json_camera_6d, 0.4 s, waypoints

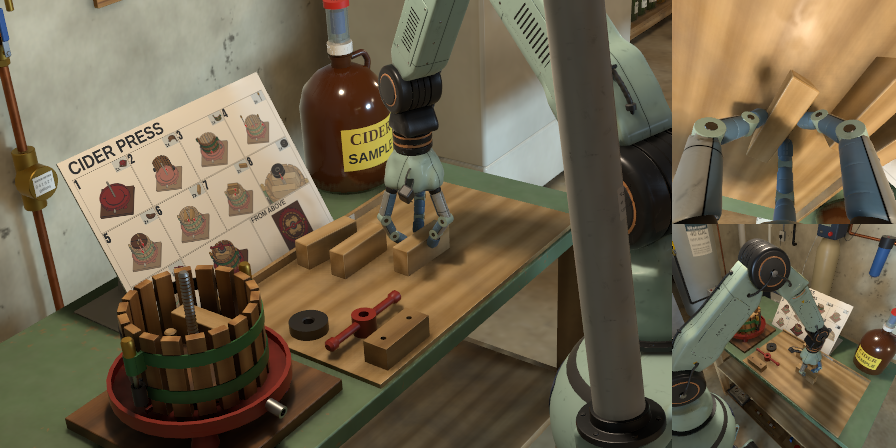R 128 17 1710, 8 88 46, -75 -25 61, 34, tips 0 -28 146, 19 13 145, -20 13 145. Base. Camera 865, -8 -88 -46
{"arm": {"position": [0.128, 0.017, 1.710], "rotation": [-0.653, 0.394, -0.646, -0.753, -0.252, 0.608], "gripper": 0.034, "thumb": [0.000, -0.028, 0.146], "index": [0.019, 0.013, 0.145], "middle": [-0.020, 0.013, 0.145]}, "base": [0.000, 0.000, 0.000]}

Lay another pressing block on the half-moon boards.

{"arm": {"position": [0.124, -0.001, 1.699], "rotation": [-0.660, 0.392, -0.641, -0.747, -0.256, 0.613], "gripper": 0.018, "thumb": [0.000, -0.020, 0.144], "index": [0.014, 0.008, 0.143], "middle": [-0.014, 0.008, 0.143]}, "base": [0.000, 0.000, 0.000]}
